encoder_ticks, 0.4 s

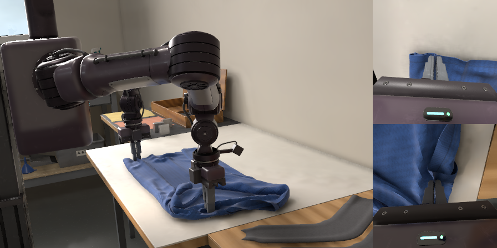R joints 101 46 -122 117 -65 -3 -25, 397 -191 837, 0 0 -100, 4 -100 0, 3. L joints 109 84 -129 123 -72 -10 39, 334 357 837, 0 0 -100, 100 4 0, 5. Torso joints 710. Base. Camera 11 -1168 1307, 32 92 -22, 94 -34 -8
3198,2570,662,3376,1306,2008,1768,3,3285,3006,580,3447,1233,1938,2488,5,710,0,0,2048

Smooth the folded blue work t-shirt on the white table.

3199,2575,660,3376,1306,2008,1763,5,3283,3012,579,3452,1232,1934,2487,7,709,0,0,2048
